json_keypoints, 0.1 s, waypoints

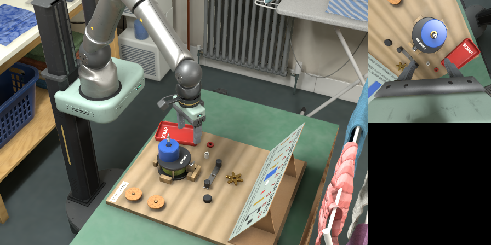R 511 -209 150, 0 0 -100, -86 52 -1, 76. Camera 992 -1269 1190, -32 69 -65, 91 42 -1
{"arm": {"points": [511.0, -208.8, 270.4, 552.7, -234.1, 150.6, 470.3, -184.3, 150.1]}}

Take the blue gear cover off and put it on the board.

{"arm": {"points": [464.6, -256.5, 306.9, 505.9, -281.0, 186.8, 422.9, -232.1, 186.9]}}
